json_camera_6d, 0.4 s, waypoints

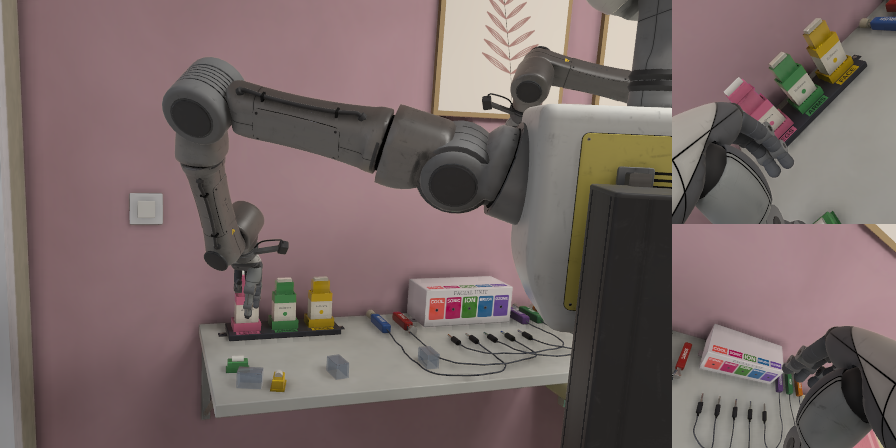R 385 -104 1337, -4 98 17, 13 -16 98, 104, tips 9 -10 133, 25 112 135, 7 113 135, -11 113 131. L -189 184 1313, -5 98 17, 6 18 -98, 51, tips 13 -17 134, 25 -84 135, 7 -84 135, -11 -44 71. Camera 563, 5 -98 -17
{"right": {"position": [0.385, -0.104, 1.337], "rotation": [-0.990, -0.065, 0.123, 0.132, -0.160, 0.978], "gripper": 0.104, "thumb": [0.009, -0.010, 0.133], "index": [0.025, 0.112, 0.135], "middle": [0.007, 0.113, 0.135], "ring": [-0.011, 0.113, 0.131]}, "left": {"position": [-0.189, 0.184, 1.313], "rotation": [0.997, 0.043, 0.067, 0.059, 0.177, -0.982], "gripper": 0.051, "thumb": [0.013, -0.017, 0.134], "index": [0.025, -0.084, 0.135], "middle": [0.007, -0.084, 0.135], "ring": [-0.011, -0.044, 0.071]}}

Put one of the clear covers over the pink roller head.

{"right": {"position": [0.386, -0.103, 1.338], "rotation": [-0.990, -0.065, 0.123, 0.132, -0.160, 0.978], "gripper": 0.104, "thumb": [0.009, -0.010, 0.133], "index": [0.025, 0.112, 0.135], "middle": [0.007, 0.113, 0.135], "ring": [-0.011, 0.113, 0.131]}, "left": {"position": [-0.182, 0.257, 1.257], "rotation": [0.999, 0.047, 0.009, 0.002, 0.165, -0.986], "gripper": 0.050, "thumb": [0.013, -0.017, 0.134], "index": [0.025, -0.084, 0.135], "middle": [0.007, -0.085, 0.135], "ring": [-0.011, -0.044, 0.071]}}
